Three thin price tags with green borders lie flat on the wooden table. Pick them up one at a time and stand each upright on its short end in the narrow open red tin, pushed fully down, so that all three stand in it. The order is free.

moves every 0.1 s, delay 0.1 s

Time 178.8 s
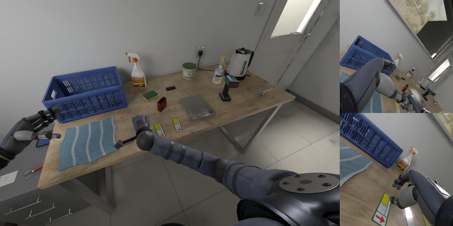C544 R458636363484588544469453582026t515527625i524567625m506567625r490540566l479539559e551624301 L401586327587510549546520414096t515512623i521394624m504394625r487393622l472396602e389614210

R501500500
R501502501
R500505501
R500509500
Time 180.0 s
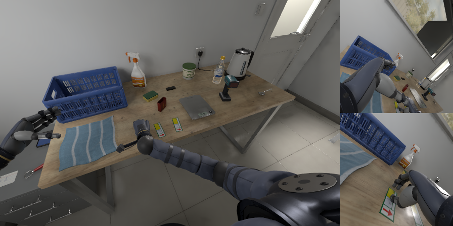C544 R458643364484588545469452583021t515531623i524567625m506567625r490540566l479539559e551626299 L401586327587510549546521414096t515512623i521394624m504394625r487393622l472396602e389614210

Rt500492501
R501503500t500491502
R503503495t500490502
R506503487t500489502
R509502479
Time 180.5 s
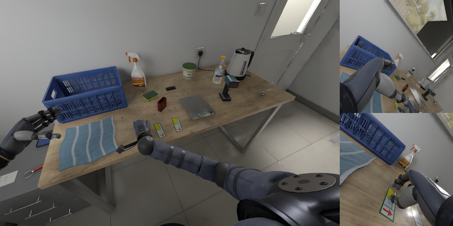C544 R459643362484588545470452583021t516531623i524567625m506567625r490540566l479539559e551626298 L401586327587510549546520414096t515512623i521394624m504394625r487393622l472396602e389614210

R511502473t499488502e514505489
R512502473t499488502
R510502477
R507499484
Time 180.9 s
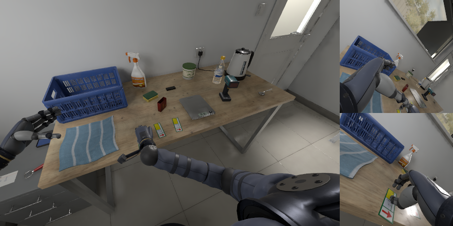C544 R463643351483588545470452582025t515527624i524567625m506567625r490540566l479539559e556628294 L401586327587510549546521414096t515512623i521394624m504394625r487393622l472396602e389614210

R505496491
R503493492501501500500
R503491489504503501500t499498500
R504491480508505501500t500505499
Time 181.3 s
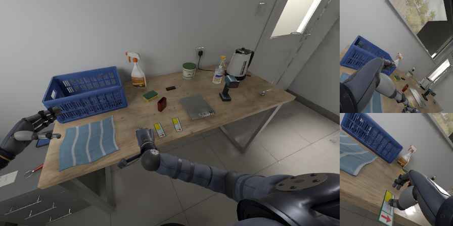C544 R465640346484587547472450582034t515518625i524567625m506567625r490540566l479539559e558630289 L401586327587510549546520414096t515512623i521394624m504394625r487393622l472396602e389614209

R506493473511506501500t500508499e501508481
R507497470513508502500e502508478
R507502471514509503500e500508476
R506506473514509503500
